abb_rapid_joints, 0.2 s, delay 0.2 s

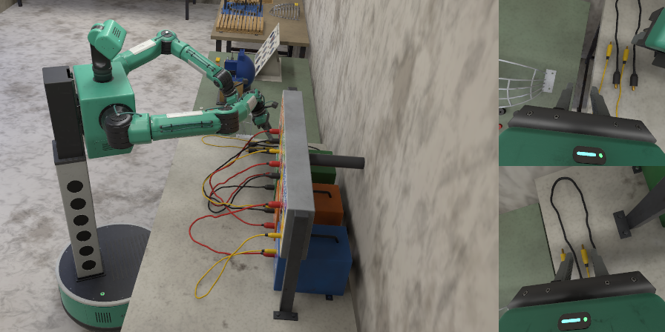R joints 93 11 -105 67 68 -77 90, 786 -74 90, 43 -25 -87, -49 -87 0, 36. L joints 100 33 -108 96 75 -54 47, 707 109 117, 47 -19 -86, -39 -92 0, 35. Torso joints 625. Base. Camera -99 -1843 1287, 33 75 -58, 93 -36 7
T_ROB_R: MoveAbsJ [93.3,10.9,-104.7,66.5,68.1,-77.0,90.4], vmax, fine, tool0;
T_ROB_R: g_MoveTo 35.6;
T_ROB_L: MoveAbsJ [99.9,33.1,-107.9,95.5,74.6,-54.3,47.2], vmax, fine, tool0;
T_ROB_L: g_MoveTo 35.3;
Set_torso [625.5];
Set_base [0.0,0.0,0.0];

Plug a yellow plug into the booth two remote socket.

T_ROB_R: MoveAbsJ [92.8,11.0,-104.8,66.5,67.8,-76.6,90.2], vmax, fine, tool0;
T_ROB_L: MoveAbsJ [99.9,33.0,-107.8,95.5,74.6,-54.3,47.2], vmax, fine, tool0;
Set_base [0.0,-0.1,0.0];
